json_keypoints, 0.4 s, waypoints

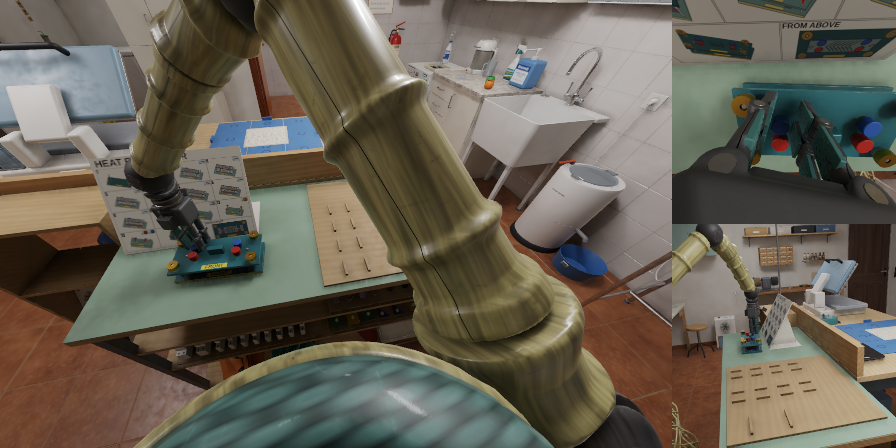R 671 223 86, -1 0 -100, -43 -90 0, 29. Base. Head -19 46. Camera 127 -27 596, 66 -23 -71, -33 -94 0
{"arm": {"points": [672.5, 222.9, 205.7, 682.0, 244.9, 85.7, 660.8, 201.0, 85.8]}, "base": [0.0, 0.0, 0.000], "head": [-0.337, 0.796]}

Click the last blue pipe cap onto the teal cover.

{"arm": {"points": [671.4, 223.2, 226.5, 680.8, 245.1, 106.4, 659.6, 201.0, 106.6]}, "base": [0.0, 0.1, 0.000]}
